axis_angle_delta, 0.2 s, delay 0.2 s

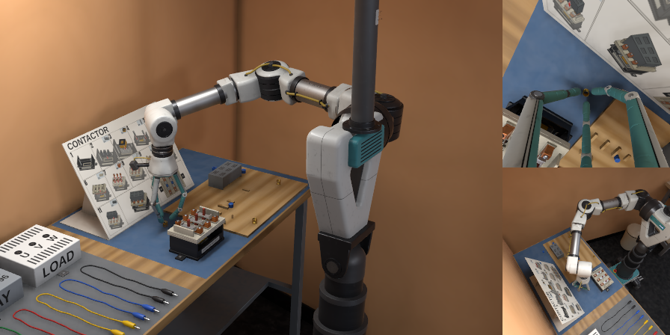R 588 24 851, 0 0 -100, 21 -98 1, 25, tips 0 -19 199, 16 9 199, -16 10 199. Base. Camera -694 1411 1886, 52 -74 -42, -81 -58 2

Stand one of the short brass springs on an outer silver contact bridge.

position: -0.1 0.0 -1.7; rotation: -0.56 0.47 0.68 0.1; thumb: 0.0 0.0 0.0; index: 0.0 0.0 0.0; middle: 0.0 0.0 0.0
base: 0.0 0.0 0.0
